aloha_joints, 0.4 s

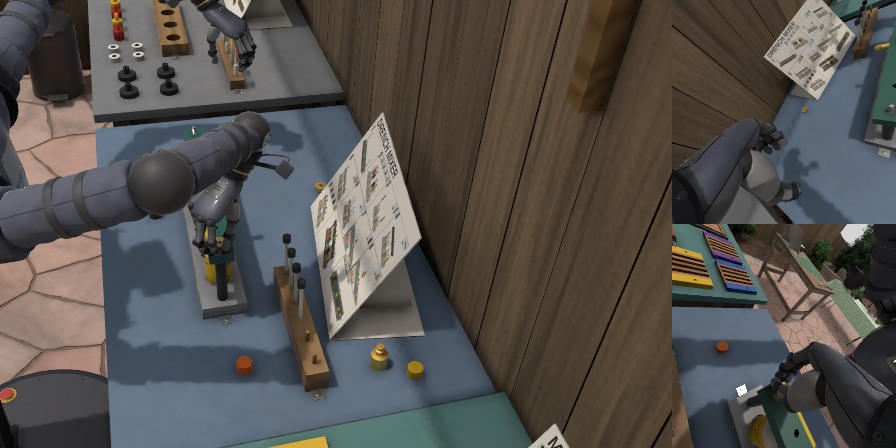R joints 114 21 -120 87 -52 106 22, 462 -164 182, 0 -1 -100, -82 -57 0, 3, tips 27 45 120, 23 62 125, 6 65 125, -10 41 60, -22 40 54. L joints 123 64 -120 77 124 -62 -35, 587 403 254, 0 0 -100, -77 64 0, 58, tips 15 -10 124, 21 -83 126, 4 -83 126, -13 -83 122, -27 -85 109. Torso joints 667. Base. Camera 317 -1221 1129, 26 72 -64, 96 -29 5
[2.142, 1.120, -2.092, 1.339, 2.156, -1.082, -0.610, 0.60, 0.015, -0.010, 0.124, 0.021, -0.083, 0.126, 0.004, -0.083, 0.126, -0.013, -0.083, 0.122, -0.027, -0.085, 0.109, 1.993, 0.360, -2.099, 1.527, -0.908, 1.857, 0.379, 0.03, 0.027, 0.045, 0.120, 0.023, 0.062, 0.125, 0.006, 0.065, 0.125, -0.010, 0.041, 0.060, -0.022, 0.040, 0.054, 0.667, 0.000, 0.000, 0.000]

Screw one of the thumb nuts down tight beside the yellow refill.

[2.136, 1.125, -2.090, 1.327, 2.163, -1.087, -0.625, 0.61, 0.015, -0.010, 0.124, 0.021, -0.083, 0.126, 0.004, -0.084, 0.126, -0.013, -0.084, 0.122, -0.027, -0.086, 0.109, 1.996, 0.323, -2.067, 1.594, -1.043, 1.874, 0.176, 0.51, 0.008, 0.006, 0.123, 0.023, 0.072, 0.125, 0.006, 0.072, 0.125, -0.010, 0.040, 0.066, -0.021, 0.039, 0.059, 0.667, 0.000, 0.000, 0.000]
